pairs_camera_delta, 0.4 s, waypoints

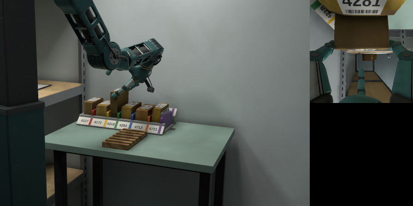R -157 -77 1673, -81 46 38, -53 -26 -81, 118, tips 0 -72 152, 64 37 152, -48 28 155. Base. Camera 455, 2 -98 -22

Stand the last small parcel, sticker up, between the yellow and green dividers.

position x=-1 y=+36 z=+8 rotation rx=+0.0 ry=+0.1 rz=-0.1 grip=-14 thumb thumb_x=+1 thumb_y=+11 thumb_z=+1 index index_x=-18 index_y=-7 index_z=+2 middle middle_x=+0 middle_y=+0 middle_z=+0 | base forward=+0 left=+0 turn_left=+0.0
